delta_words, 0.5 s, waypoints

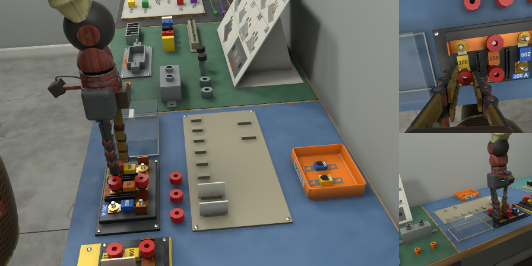R -190 531 674, 0 100 0, 0 0 -100, 23. Camera 583, -2 57 82, 100 4 0

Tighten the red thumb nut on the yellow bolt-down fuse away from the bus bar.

R right 2 cw 54 close 9
